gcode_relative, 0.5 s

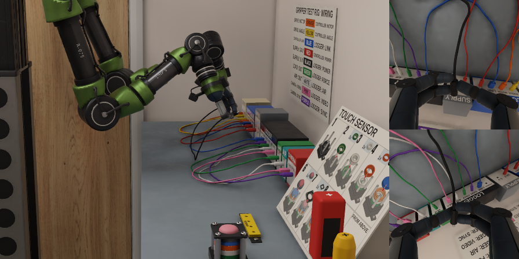R 573 -105 162, 56 21 -80, 16 92 35, 6, tips 0 -12 128, 12 11 130, -12 10 130. L 595 141 140, 30 -9 -95, 2 100 -8, 5, tips 0 12 126, 12 -10 129, -12 -11 129. Base. Camera 292 -1774 527, 10 97 -23, 100 -9 1

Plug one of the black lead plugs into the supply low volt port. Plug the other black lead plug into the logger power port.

T1 G91 G1 X0.1 Y0.0 Z-18.8 A0.0 B0.0 C0.0 S0.0
T2 G91 G1 X0.2 Y-0.1 Z-18.8 A0.0 B0.0 C0.0 S0.0
